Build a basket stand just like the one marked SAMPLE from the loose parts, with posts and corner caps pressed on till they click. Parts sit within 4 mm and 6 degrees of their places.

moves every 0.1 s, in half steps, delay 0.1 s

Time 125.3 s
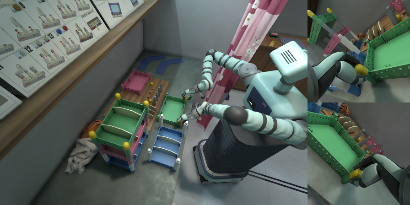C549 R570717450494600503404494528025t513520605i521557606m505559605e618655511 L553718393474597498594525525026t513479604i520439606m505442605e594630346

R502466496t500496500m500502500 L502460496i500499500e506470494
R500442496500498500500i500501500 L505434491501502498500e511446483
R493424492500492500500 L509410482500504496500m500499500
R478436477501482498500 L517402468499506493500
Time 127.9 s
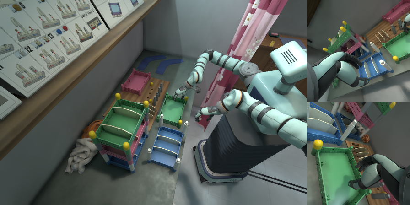C549 R550700432499600500403499476038t513514605i520564605m505564605e608651504 L568659360500600500600500499038t513486604i520436606m505435606e623595294

B518501482
B530501470
B539501460
B547501451
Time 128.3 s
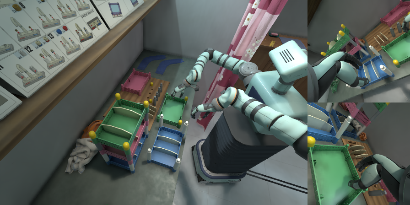C549 R546699438499600500402499481038t513514605i520564605m505564605e606651506 L561658366499600500600501493038t513486604i520436606m505435606e610595297

B553500446
B556500443
B555500444
B551500448
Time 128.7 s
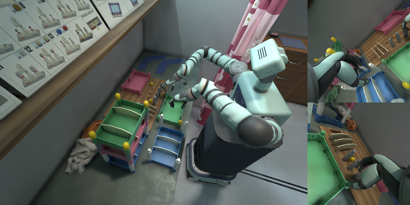C549 R531700459500600500400500497038t513514605i520564605m505564605e604651517 L534659385500600500597500477038t513486604i520436606m505435606e574595309

B545500454
B536501463
B525501474
B513500487
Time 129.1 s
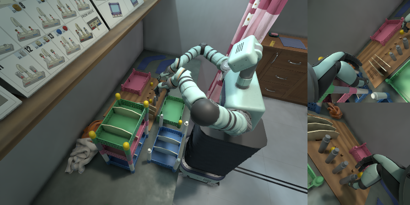C549 R522700479500600500401500511038t513514605i520564605m505564605e603651526 L514659406500600500593500464038t513486604i520436606m505435606e544595324

hold
hold
hold
hold
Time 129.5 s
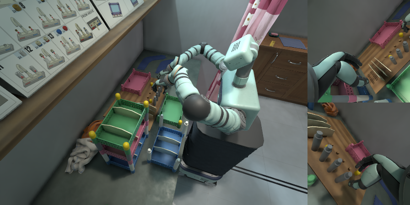C549 R522699482499600500401499513038t513514605i520564605m505564605e603650528 L513658409500600500592500462038t513486604i520436606m505435606e539595327

hold
hold
hold
hold
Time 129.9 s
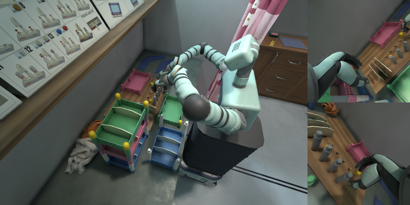C549 R521700483500600500401500513038t513514605i520564605m505564605e602651527 L512659409500600500592500462038t513486604i520436606m505435606e539595327

hold
R501496498
R497494496
R496492495
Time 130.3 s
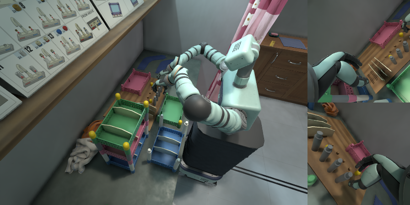C549 R522700482499600500401499513038t513514605i520564605m505564605e602651527 L513659409500600500592500462038t513486604i520436606m505435606e539595327

R496498495
R497508496
R499508497
R501504498
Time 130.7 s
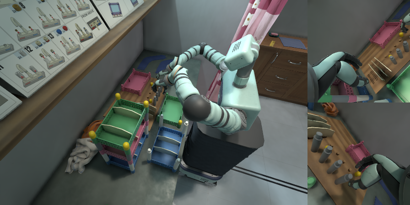C549 R520700482500600500401499513038t513514605i520564605m505564605e601651527 L512659409500600500592500462038t513486604i520436606m505435606e539595327

hold
hold
hold
R501512498498502499500
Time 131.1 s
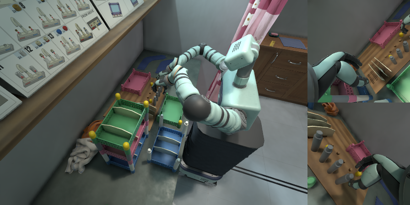C549 R520701482500600500401500513038t513514605i520564605m505564605e601652527 L512659409500600500592500462038t513486604i520436606m505435606e539595327

R501532498
R501550498
R501558498t500503500i500497500m500497500
R503550499t500506500i500495500m500495500
